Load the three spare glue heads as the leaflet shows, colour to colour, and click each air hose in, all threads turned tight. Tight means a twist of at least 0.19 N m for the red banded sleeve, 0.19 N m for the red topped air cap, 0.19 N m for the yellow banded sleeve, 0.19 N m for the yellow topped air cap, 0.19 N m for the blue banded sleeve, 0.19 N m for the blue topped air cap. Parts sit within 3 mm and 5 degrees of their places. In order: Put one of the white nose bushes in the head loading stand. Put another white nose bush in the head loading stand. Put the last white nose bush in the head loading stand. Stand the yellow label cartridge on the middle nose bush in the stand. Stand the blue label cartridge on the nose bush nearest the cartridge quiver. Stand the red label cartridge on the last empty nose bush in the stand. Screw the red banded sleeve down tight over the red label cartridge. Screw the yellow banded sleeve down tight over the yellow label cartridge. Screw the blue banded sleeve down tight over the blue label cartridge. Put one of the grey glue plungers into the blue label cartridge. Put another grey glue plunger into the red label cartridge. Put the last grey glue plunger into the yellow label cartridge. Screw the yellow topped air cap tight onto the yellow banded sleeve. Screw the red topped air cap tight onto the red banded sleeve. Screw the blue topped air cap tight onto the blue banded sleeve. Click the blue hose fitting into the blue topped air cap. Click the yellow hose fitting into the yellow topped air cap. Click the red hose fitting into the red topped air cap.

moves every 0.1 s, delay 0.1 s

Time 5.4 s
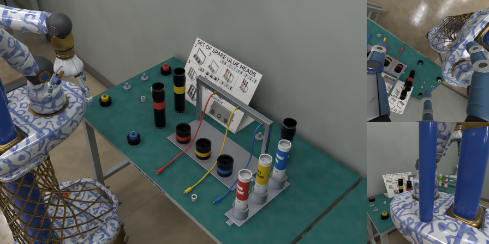C542 R414723534501600500424501564142t500418647i571541647m429541647e334669561

B503446484
B503445483
B503446483
B503447484
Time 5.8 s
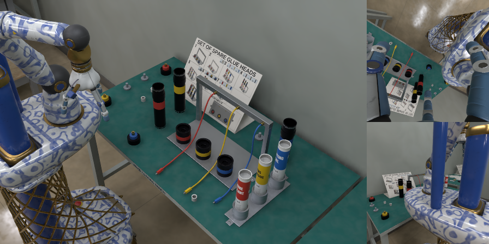C542 R429723517501600500427501568142t500418647i571541647m429541647e351669548

B503450485
B503452486
B503458487
B502464489
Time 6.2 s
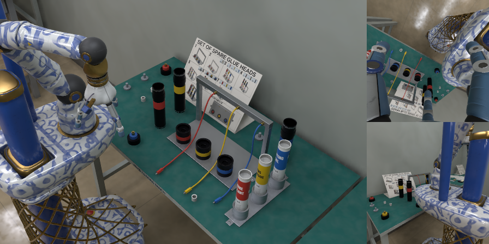C542 R444723500501600500430501571142t500418647i571541647m429541647e367669535

B502470491
B501477493
B501485495
B501493498
